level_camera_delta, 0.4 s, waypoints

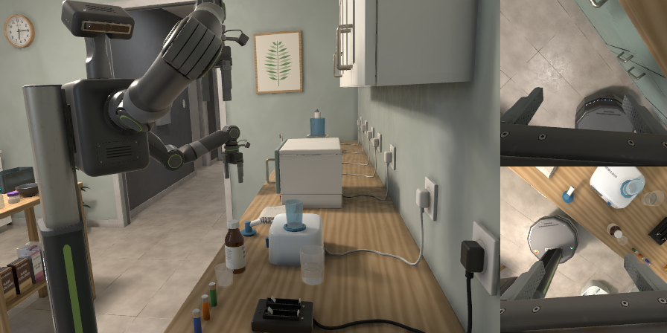R -90 7 1020, 0 100 0, 53 0 -85, 110. L -96 382 1721, 0 100 0, 55 0 -83, 110. Camera 432, -1 19 98, 100 5 0

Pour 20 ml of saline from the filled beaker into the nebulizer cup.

R556545509499534502500 L500501500500500500500
